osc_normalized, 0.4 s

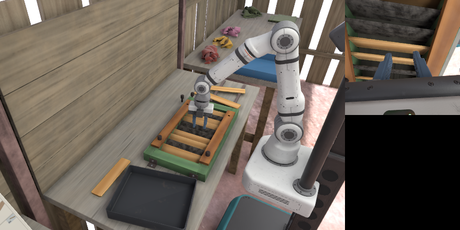R 435 97 914, 0 0 -100, -95 -31 0, 40. Base. Camera 13 1078 1733, 41 -70 -58, -86 -52 2

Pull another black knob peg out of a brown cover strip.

[-0.384, 0.436, 0.004, -0.004, -0.004, -0.220, 0.28, 0.000, 0.000, 0.000]
